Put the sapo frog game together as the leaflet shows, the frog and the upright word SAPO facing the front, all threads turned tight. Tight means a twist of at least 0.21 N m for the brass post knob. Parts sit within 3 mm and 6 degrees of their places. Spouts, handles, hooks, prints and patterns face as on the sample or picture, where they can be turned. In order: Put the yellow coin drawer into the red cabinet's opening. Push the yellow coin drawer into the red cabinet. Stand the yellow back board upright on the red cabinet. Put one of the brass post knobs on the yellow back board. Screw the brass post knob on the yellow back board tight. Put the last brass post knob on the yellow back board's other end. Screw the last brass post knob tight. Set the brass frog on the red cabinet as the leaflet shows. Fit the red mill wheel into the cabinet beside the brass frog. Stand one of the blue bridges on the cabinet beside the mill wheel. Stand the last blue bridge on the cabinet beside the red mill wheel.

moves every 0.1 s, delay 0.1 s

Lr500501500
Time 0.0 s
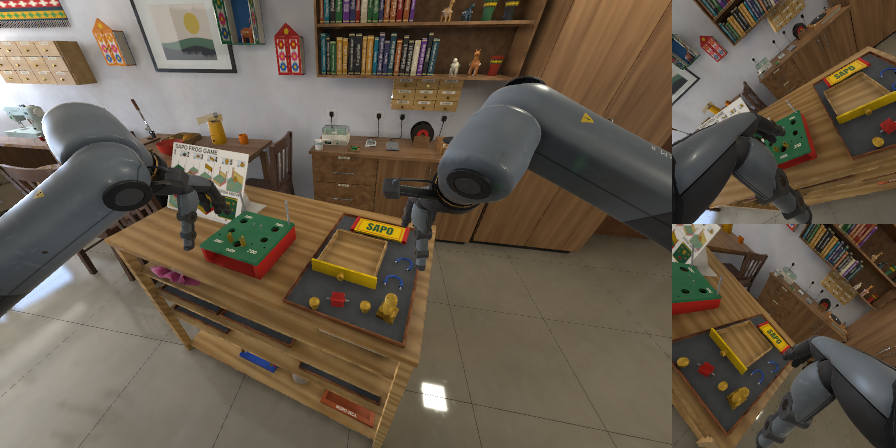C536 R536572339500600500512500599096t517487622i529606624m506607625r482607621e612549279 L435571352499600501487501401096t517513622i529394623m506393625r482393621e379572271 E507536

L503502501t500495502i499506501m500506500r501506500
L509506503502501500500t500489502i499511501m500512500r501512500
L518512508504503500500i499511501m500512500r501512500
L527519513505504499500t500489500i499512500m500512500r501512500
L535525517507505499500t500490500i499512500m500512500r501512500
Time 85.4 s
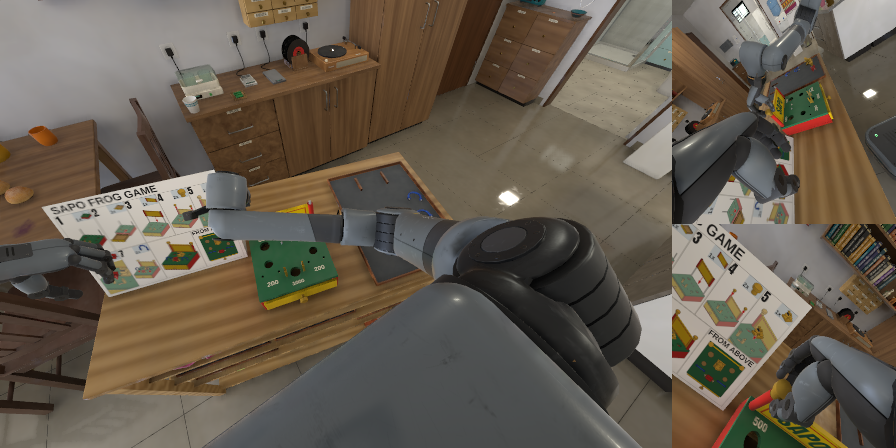C555 R432638358500600500453500588031t516521623i525568625m506567625r487542557e531603321 L381610297500600499427500432035t517479623i526428625m506427624r485427621e379564197 E467554

R500499499500446501500t501502500r500499505
R500498500500447501500r500498506
R500499500500449501500r500500506
R500499501500451500500r500500504
R501499501500452500500r500500503
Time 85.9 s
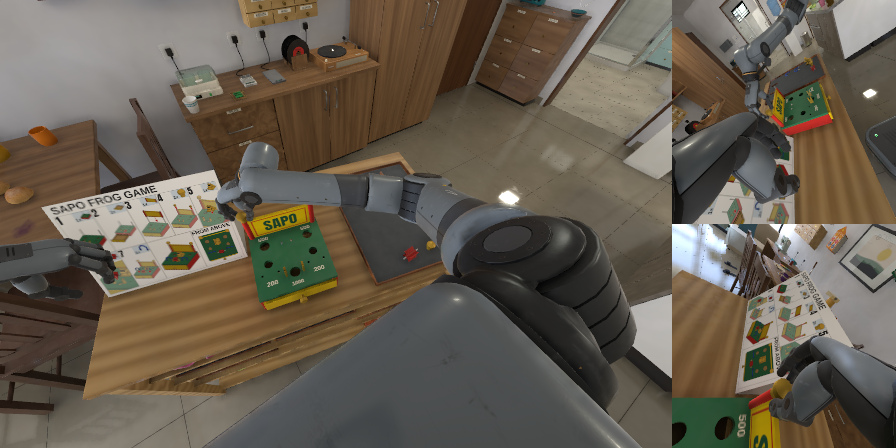C555 R432638357501600501400501498033t516522623i526571625m506571625r487540565e542588334 L381610297500600499427500432035t517479623i526428625m506427624r485427621e379564197 E467554

R500499501499451500500
R499499500499448500500
R499498499499448500500
R499498498499457500500
R500498498500469500500
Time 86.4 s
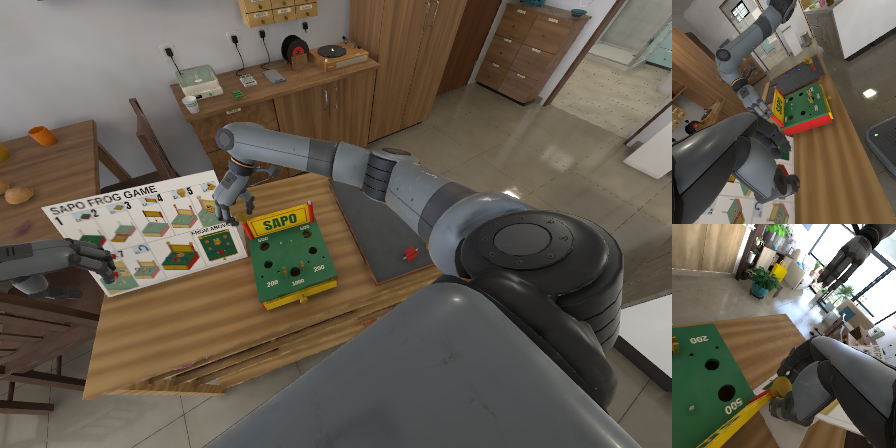C555 R433638357499600500435500424033t516522623i526571625m506571625r487540567e525580336 L381610297500600499427500432035t517479623i526428625m506427624r485427621e379564196 E467554

R501499499500484500500
R501499499500495499500
hold
R501500500500500500500
hold
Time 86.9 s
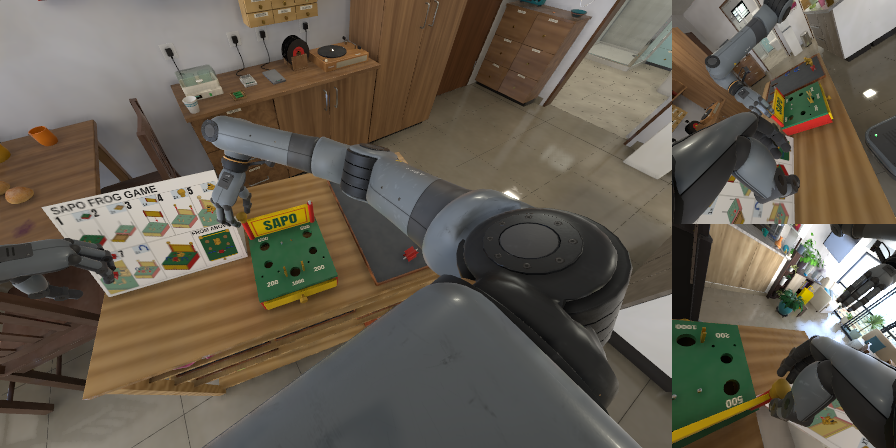C555 R433638357500600500453500412033t516522623i526571625m506571625r487540567e515576335 L381610297500600499427500432035t517479623i526428625m506427624r485427621e379564197 E467554

R499500500t500502500i500497500m500497500
R499500500500501500500t500504500i499495500m500495500
R500500500500502500500t500504500i499495500m500495500
R500500500500502500500t500499500i499494500m500495500
R500499500500503500500i499494500m500495500
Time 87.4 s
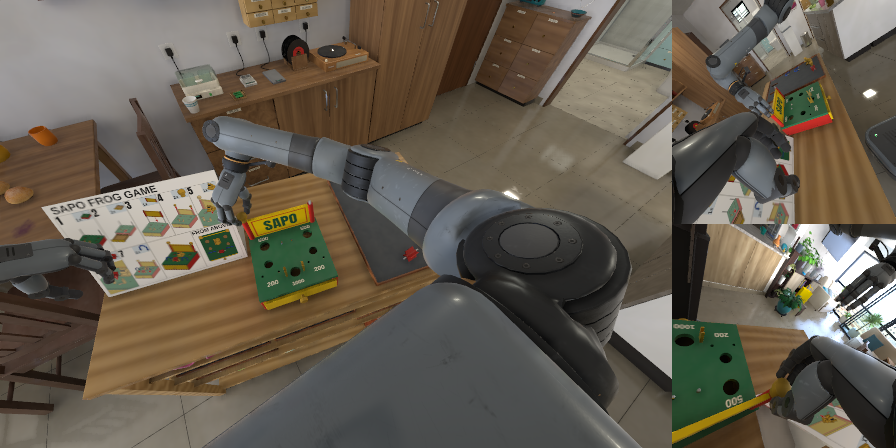C555 R433638357499600500451500413026t516524623i525566625m506566625r487540567e515576335 L381610297500600499427500432035t517479623i526428625m506427624r485427621e379564197 E467554

R500500499500504500500i500499500m500495500
R500500500500505500500m500497500
R500500501500512500500t501506499i500496499m500498499
R500500501500521500500t501510498i499493498m500497498r500500497
R501500501500535500500t501510498
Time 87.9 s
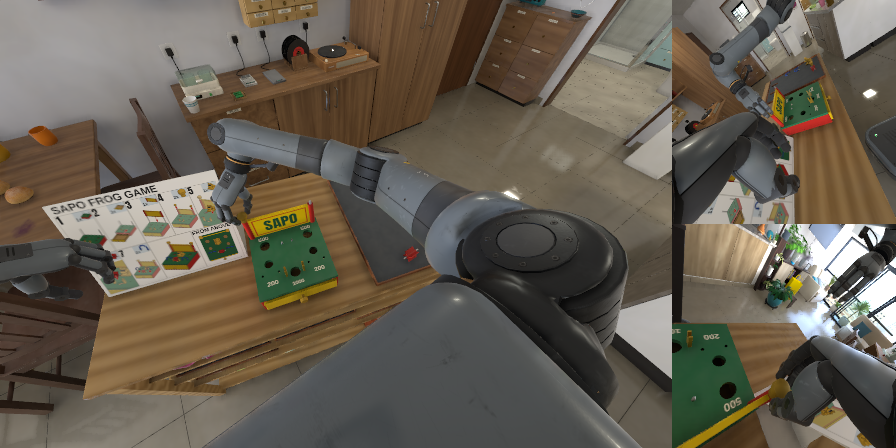C555 R432638357500600500438500421023t516523623i525564625m506562625r487540566e520578336 L381611297500600499427500432035t517479623i526428625m506427624r485427621e379564197 E467554

R501500501500547500500m500497499r500500497e548511504
R501500500499550500500t502509499i499493499r500500497e543516497
R500500499499551501500t502511498i499491498m500495498r500500497e533524489
R500500499500550501500t502512498m500494498r500500497
R500500499500550501500r500500497
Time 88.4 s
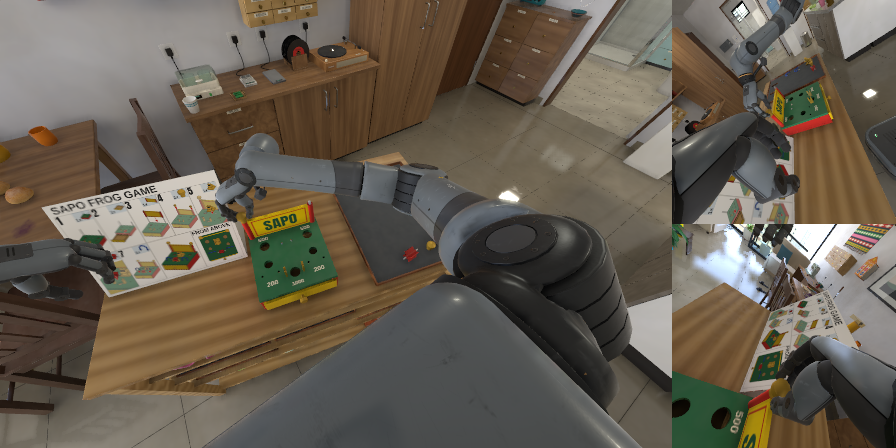C555 R432638357501600500400501498022t515525623i525564625m506562624r487540561e540587334 L381611297500600499427500432035t517479623i526428625m506427624r485427621e379564196 E467554

R499501499500551501500
R499501499500552500500t503512497r500501498
R499501499500553500500
R499501500500553500500
R499501500500554499500t504513497r500501499
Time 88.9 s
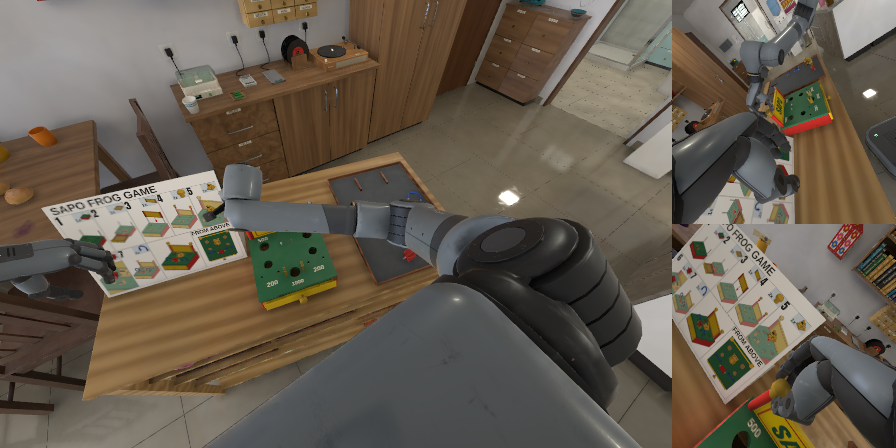C555 R432638358499600499443500582021t515525623i525563625m506562624r487541558e537601324 L381611297500600499427500432035t517479623i526428625m506427624r485427621e379564196 E467554

R499501500500553499500
R499501499500544499500e459499486
R499501499500533499500e468493494
R498501499500520499500
hold
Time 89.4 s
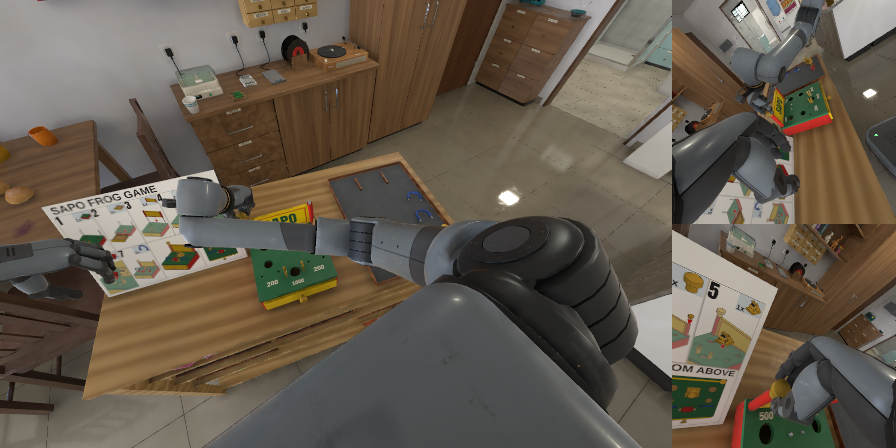C555 R432638358499600500519500598021t515524623i525563625m506561624r487542557e517603316 L381610297500600499427500432035t517479623i526428625m506427624r485427621e379564197 E467554

hold
R499500500500500500500
hold
hold
hold
Rt505513497m500496498r500501499
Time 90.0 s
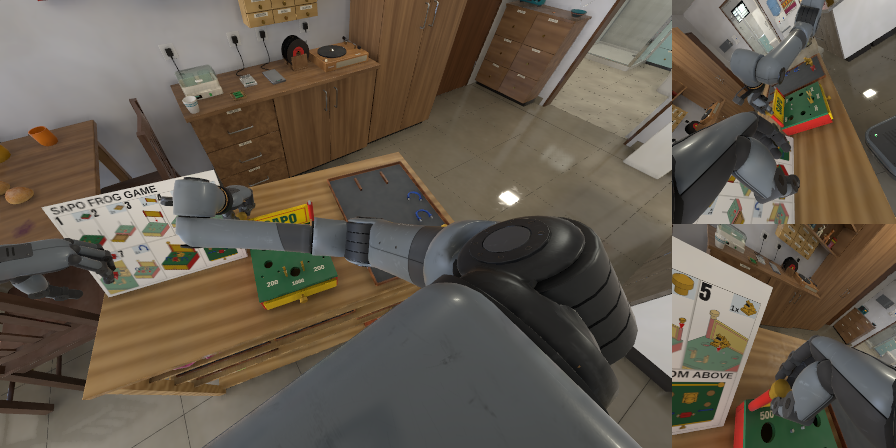C555 R432638358498600501523500597021t515524623i525563625m506561624r487542557e516603315 L381610297500600499427500432035t517479623i526428625m506427624r485427621e379564197 E467554

R498501500499499499500t502506499i500496499m500498499
R497501499499496499500t499500500i500501500m500501500r500499500
R497501499500488499500t500499500r500499501
R497501499500479499500t500498500i500502500m500501500
R498501499500465499500t501498500i500502500m500501500
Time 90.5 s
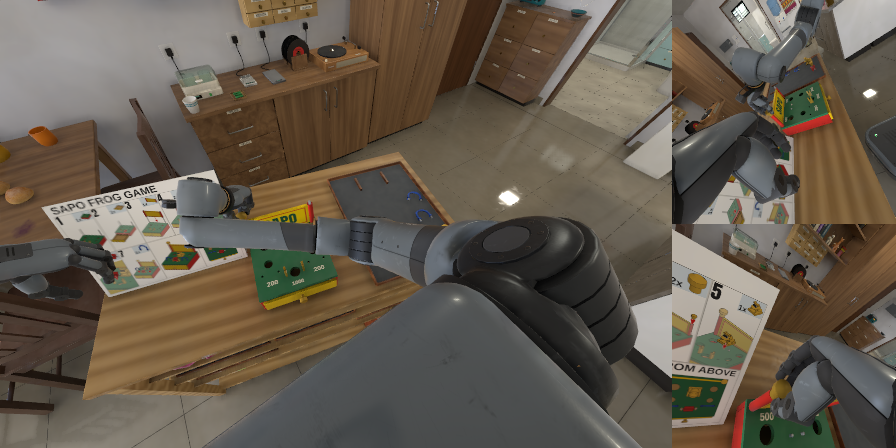C555 R432638358499600500510500599025t515523623i525564625m506564625r487542557e518603316 L381610297500600499427500432035t517479623i526428625m506427624r485427621e379564197 E467554

R500500498500452499500t500497500i500503500m500502500e542496519
R501500498500446500500t501496500i501507500m500508500r500499504
R502499499500446500500t501498500m500508499r500499505
R502499499500446500500t501501500m500505499r500499506
R500499500500446500500t501503500m500501500r500500505
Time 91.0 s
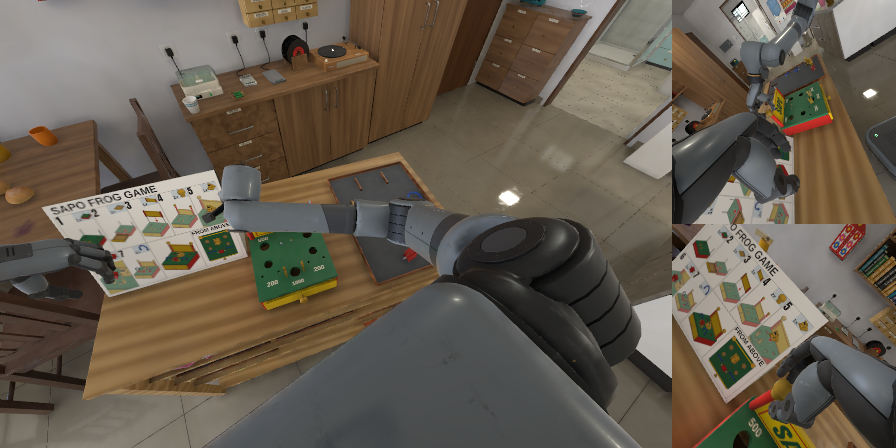C555 R432638357501600500427500568036t516519623i526571625m506572624r487541561e537600325 L381610297500600499427500432035t517479623i526428625m506427624r485427621e378564197 E467554

R500499501500449501500i500500499r500500504
R500500501500450500500
R500500501500451500500
R500499501500451500500
R500499500500449500500
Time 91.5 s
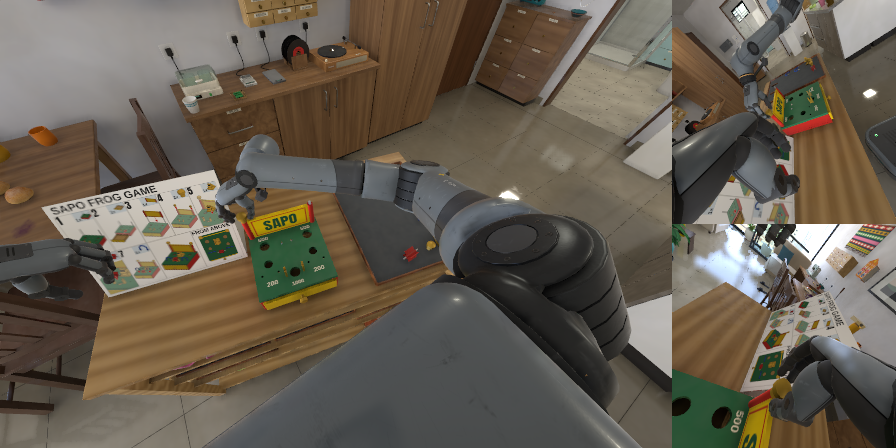C555 R432638357500600501405501469034t517522623i526572624m506572625r487541566e537584336 L381610297500600499427500432035t517479623i526428625m506427624r485427621e379564196 E467554

R500499500499447500500
R499498499499453500500
R499498498500463500500
R500499498500477499500
R501499499
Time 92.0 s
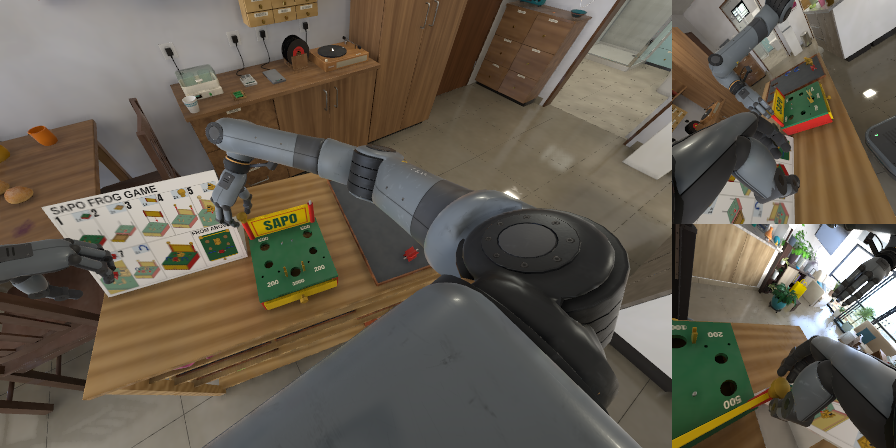C555 R432638357499600500450500414034t517522623i526572624m506572625r487541566e518577335 L381611297500600499427500432035t517479623i526428625m506427624r485427621e379564196 E467554

hold
hold
R501500500500500500500
hold
Rt500502500i500498500m500497500
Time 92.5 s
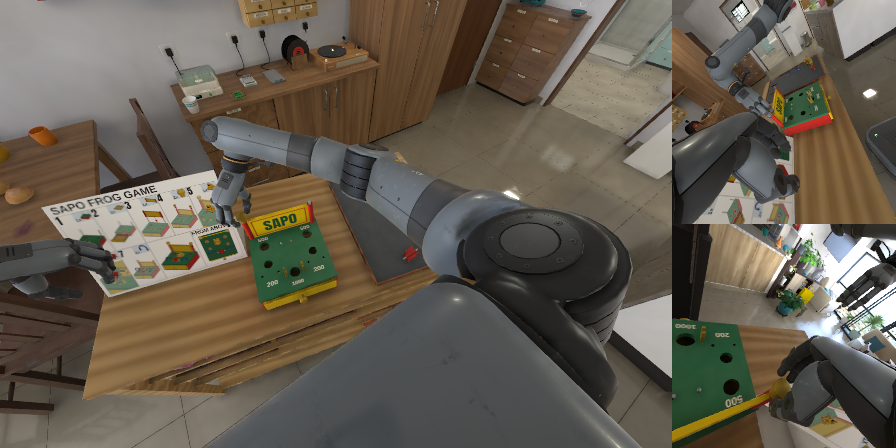C555 R432638357500600500453500412034t517522623i526572624m506572625r487541566e514576335 L381610297500600499427500432035t517479623i526428625m506427624r485427621e379564196 E467554

R499500500500501500500t500504500i500496500m500495500
R500499500500502500500m500495500
R501499500500502500500t500499500i500496500m500495500
R501500499500503500500i500496500m500495500
R500500499500504500500i500496500m500495500
